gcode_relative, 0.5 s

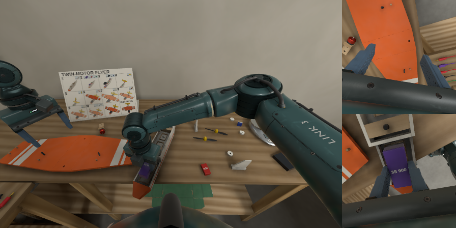R 347 91 67, 2 -2 -100, -31 -95 1, 33. L 392 404 195, 0 0 -100, -87 50 -1, 85. Base. Head 0 38. Camera 116 0 496, 79 0 -62, 0 -100 0

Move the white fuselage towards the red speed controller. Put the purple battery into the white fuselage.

T1 G91 G1 X-3.2 Y1.7 Z-15.1 A0.0 B0.0 C0.0 S29.7
